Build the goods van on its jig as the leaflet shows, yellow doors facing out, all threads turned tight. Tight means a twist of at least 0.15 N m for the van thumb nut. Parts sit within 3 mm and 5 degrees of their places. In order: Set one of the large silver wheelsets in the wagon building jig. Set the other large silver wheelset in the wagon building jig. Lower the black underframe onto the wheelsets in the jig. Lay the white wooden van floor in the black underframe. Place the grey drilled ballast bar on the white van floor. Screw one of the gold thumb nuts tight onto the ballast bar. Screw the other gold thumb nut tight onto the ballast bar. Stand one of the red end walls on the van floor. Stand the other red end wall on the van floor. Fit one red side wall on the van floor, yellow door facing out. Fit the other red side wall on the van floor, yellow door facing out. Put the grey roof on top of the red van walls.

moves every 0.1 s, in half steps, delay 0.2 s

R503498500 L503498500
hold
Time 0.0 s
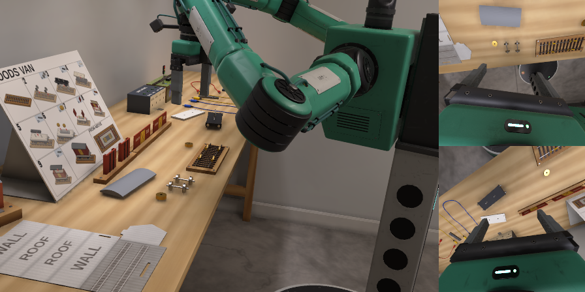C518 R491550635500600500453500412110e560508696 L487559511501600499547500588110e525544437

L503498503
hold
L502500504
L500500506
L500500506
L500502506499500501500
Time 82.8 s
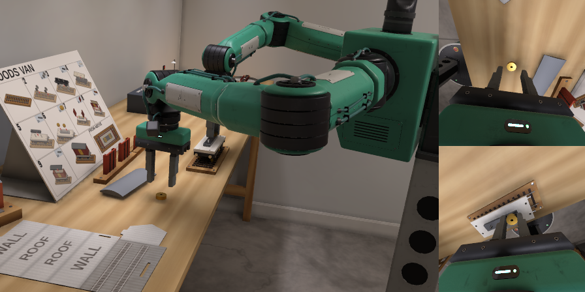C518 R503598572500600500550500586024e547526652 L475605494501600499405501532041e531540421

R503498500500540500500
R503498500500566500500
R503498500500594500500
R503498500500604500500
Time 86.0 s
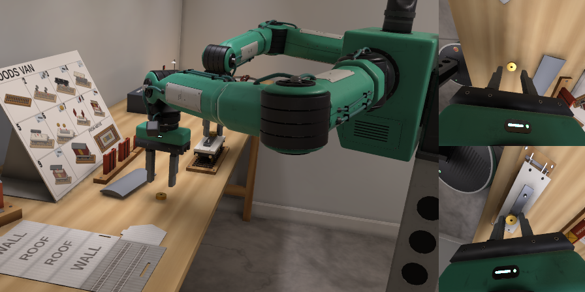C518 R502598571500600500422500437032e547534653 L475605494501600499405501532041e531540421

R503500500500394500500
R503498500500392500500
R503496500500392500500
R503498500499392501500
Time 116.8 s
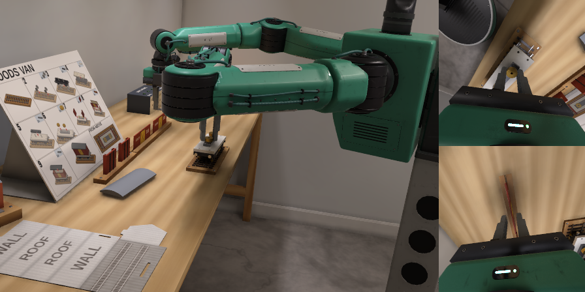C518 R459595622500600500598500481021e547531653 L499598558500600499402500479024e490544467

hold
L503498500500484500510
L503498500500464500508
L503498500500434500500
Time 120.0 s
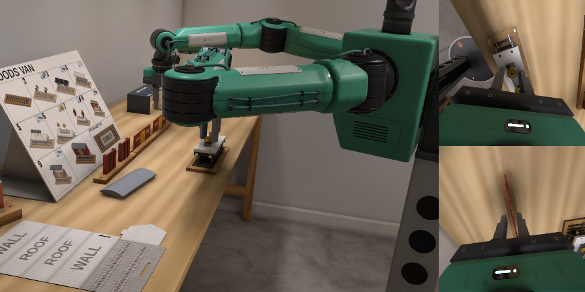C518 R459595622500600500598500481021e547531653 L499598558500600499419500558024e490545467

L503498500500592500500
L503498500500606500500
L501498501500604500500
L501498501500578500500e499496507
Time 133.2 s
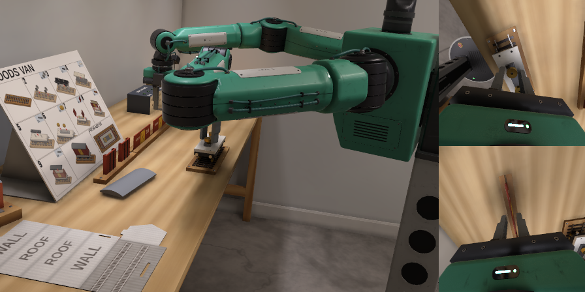C518 R459595622500600500598500481021e547531653 L499598558500600499419501559024e490548467

L501498501500594500500
L503498500500606500500e500496500
L503498500500610500500
L504498501500606500500
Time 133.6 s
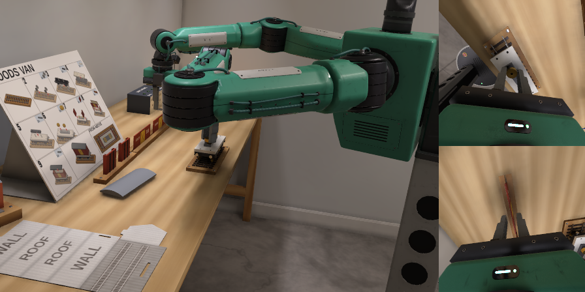C518 R459595622500600500598500481021e547530653 L499598558500600499459501591024e490548467

L504498501500606500500e499498501
L503498500500608500500
L503498500500608500500
L503498500500606500500e499496501
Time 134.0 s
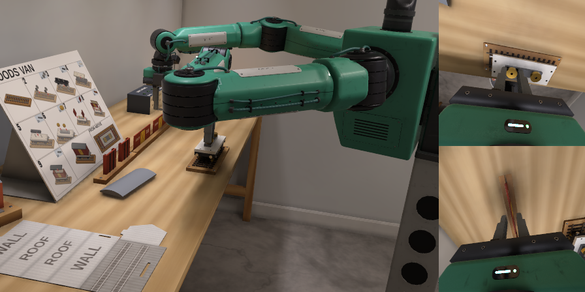C518 R459595622500600500598500481021e547530653 L499598559500600499539501592024e490547467

L503498500500608500500
L501498499500608500500
L501498499499606501500
L501498499499608501500e497492503
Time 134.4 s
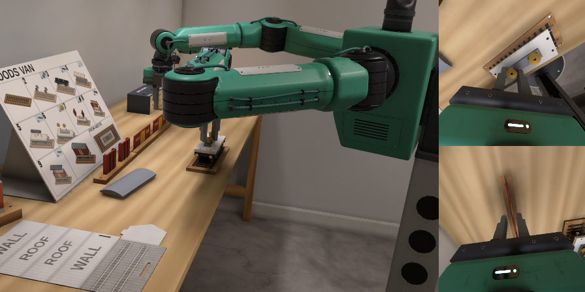C518 R459595622500600500598500481021e547530653 L500598559500600499594500534024e490547466

L501498499499608501500
L501498499500606500500
L503498500500608500500
L503498500501608501500e500494503
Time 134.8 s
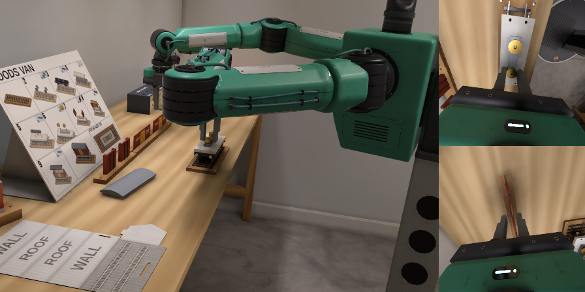C518 R459595622500600500598500481021e547531653 L500598558500600499589499454024e490546467

L501498501500608500500
L501498501500608500500
L503498500500608500500
L503498500500606500500
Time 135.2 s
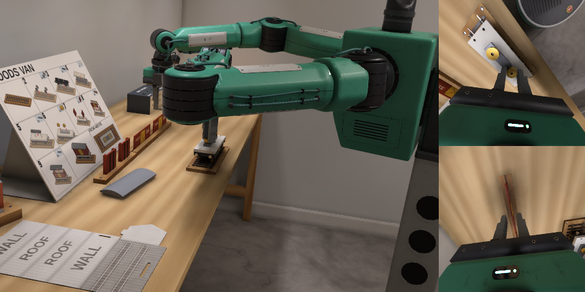C518 R459595622500600500598500481021e547531653 L499598558501600499525498403024e490545467

L503498500500606500500e499492501
L503498500500500500500
hold
hold
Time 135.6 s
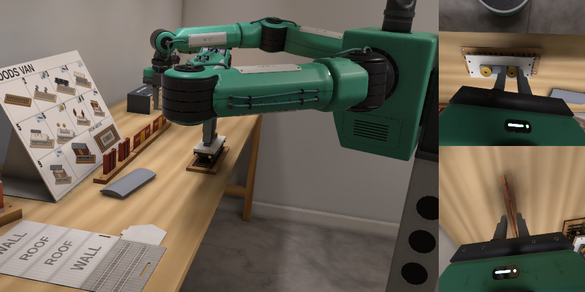C518 R459595622500600500598500481021e547531653 L499598558500600498457499410024e490545467

hold
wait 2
L501498501500500500490
L501500501
L503502500499504501500
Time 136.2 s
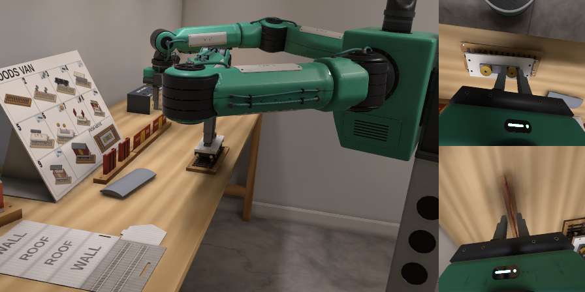C518 R459595622500600500598500481021e547531653 L500598558501600499474499403024e490545467

L503502500499520501500
L503502500500540500500
L503502500500550500500
L503502500500548500500
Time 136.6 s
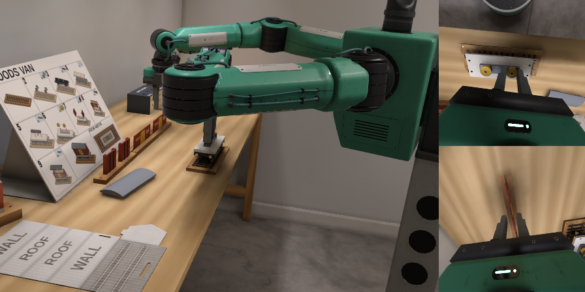C518 R459595622500600500598500481021e547531653 L499598559500600498464498407024e490545467

L503502500500530500500
L503502500500512500500
hold
hold
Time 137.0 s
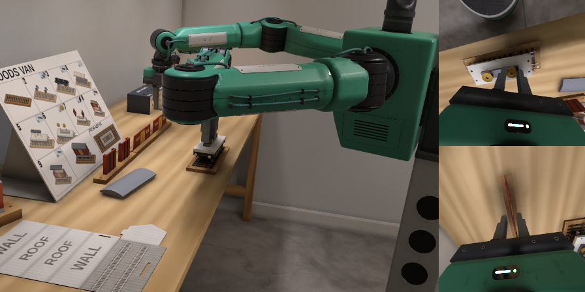C518 R459595622500600500598500481021e547531653 L499598559500600499441499419024e490545467

L503500500
L503498500500500500500
L506498500500496500500
L506498500500492500500
hold
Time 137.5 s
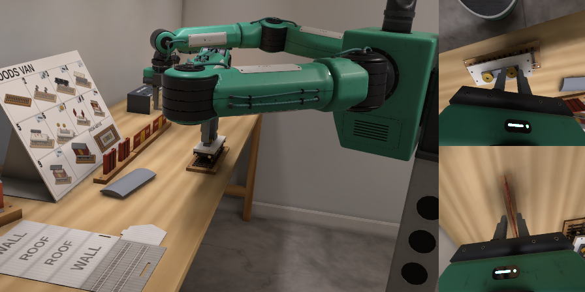C518 R459595622500600500598500481021e547531653 L500598559500600499442499419024e490545467

L503498500500498500513
hold
hold
hold
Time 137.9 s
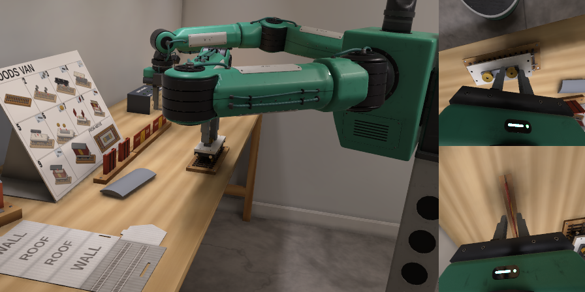C518 R459595622500600500598500481021e547531653 L500598558501600499444499417037e490545467

L501494501500498500500
L493472499500486500500
L479452496500470500500
L453458494500446500500
L429474490500426500500
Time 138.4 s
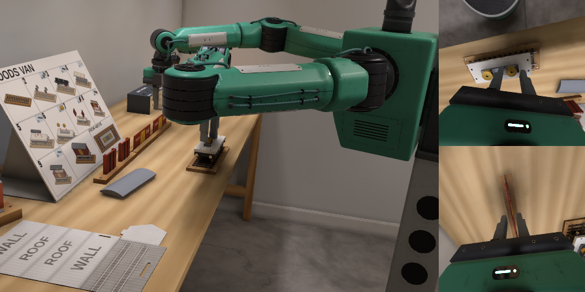C518 R459595622500600500598500481021e547531653 L498594558501600499451499413037e490543466

L422488486499418501500
L425494486500418503487
L428498489501418501500e501496499
L430500489500418500500
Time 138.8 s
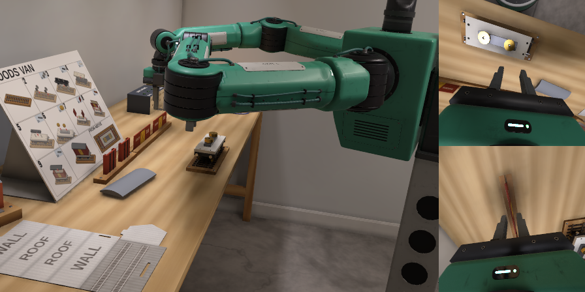C518 R459595622500600500598500481021e547531653 L482590555501600499505499400035e491543463

L428500489499416501500
L428500489499418501500
L426500487499420501500
L425502486499420501500e495498511
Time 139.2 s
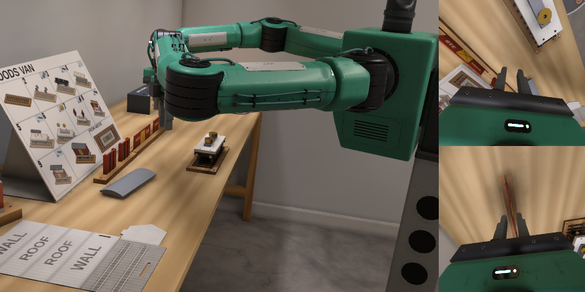C518 R459595622500600500598500481021e547531653 L466590553501600499564499423024e491542464

L433506489501432501500
L445508491501448501500
L464508494499468501500
L480506498499484501500
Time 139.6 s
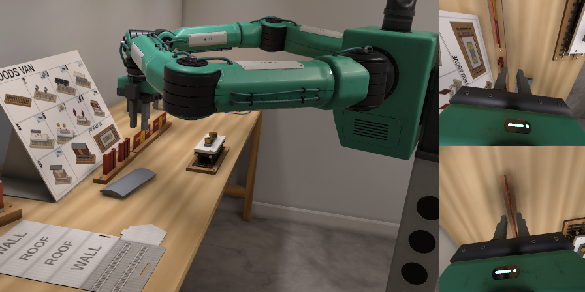C518 R459595622500600500598500481021e547530653 L450592549501600500595499469024e490543466

L492506500
L500504500500498500500
L503500500
hold
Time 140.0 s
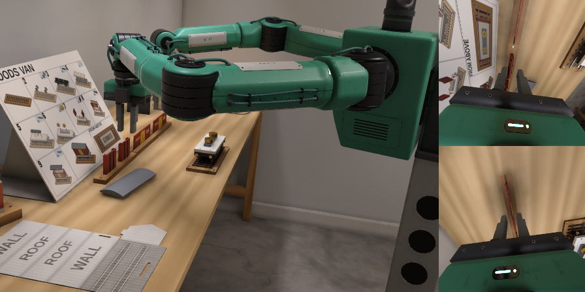C518 R459595622500600500598500481021e547530653 L445594549501600499598499480024e490543467

hold
L501510501
L503522503500500503500
L504534501
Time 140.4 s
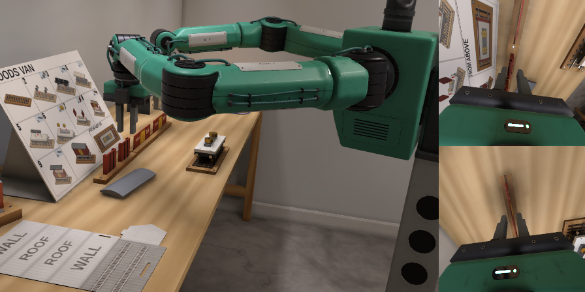C518 R459595622500600500598500481021e547530653 L445595549501600499598499480024e490544467

L503538500500498500500
L503532500
L503520500
L503508500
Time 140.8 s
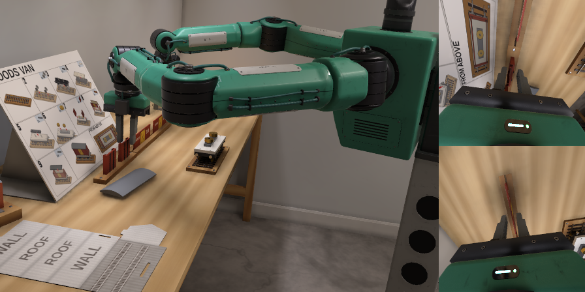C518 R459595622500600500598500481021e547530653 L445602549500600499598500481024e490546467

hold
hold
L504498501500500500477
hold
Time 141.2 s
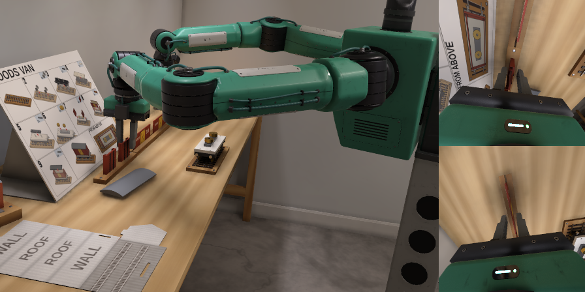C518 R459595622500600500598500481021e547530653 L445604549500600499598500481024e490548467

hold
hold
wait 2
L501466501500502500500
L507434501500510500500e496474504
